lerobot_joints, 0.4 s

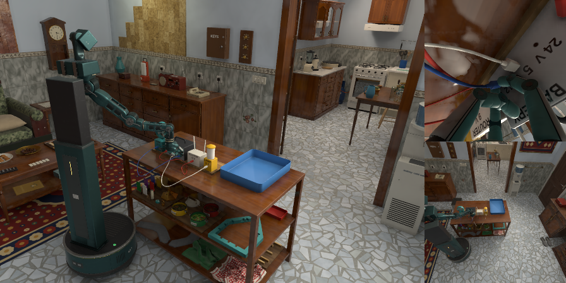R joints 69 43 42 -9 -84 -50, 323 -528 58, 50 -25 -83, 81 -20 55, 20, tips 0 30 106, 12 7 149, -10 6 149. Torso joints 735. Base. Camera -1514 -1456 1040, 87 32 -39, 35 -93 3
{"j1.pos": 69.2, "j2.pos": 43.2, "j3.pos": 42.0, "j4.pos": -8.5, "j5.pos": -84.5, "j6.pos": -50.2, "grip.pos": 14, "thumb_x.pos": 0.0, "thumb_y.pos": 29.8, "thumb_z.pos": 106.3, "index_x.pos": 11.9, "index_y.pos": 6.9, "index_z.pos": 148.9, "middle_x.pos": -10.1, "middle_y.pos": 5.8, "middle_z.pos": 148.8, "t1.pos": 734.8, "forward.pos": 0.0, "left.pos": 0.0, "turn_left.pos": 0.0}

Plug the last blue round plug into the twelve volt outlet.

{"j1.pos": 69.2, "j2.pos": 43.2, "j3.pos": 42.0, "j4.pos": -8.5, "j5.pos": -84.5, "j6.pos": -50.3, "grip.pos": 19, "thumb_x.pos": 0.0, "thumb_y.pos": 29.9, "thumb_z.pos": 106.2, "index_x.pos": 22.9, "index_y.pos": 12.9, "index_z.pos": 147.4, "middle_x.pos": -20.1, "middle_y.pos": 11.9, "middle_z.pos": 146.8, "t1.pos": 734.9, "forward.pos": 0.0, "left.pos": 0.0, "turn_left.pos": 0.0}
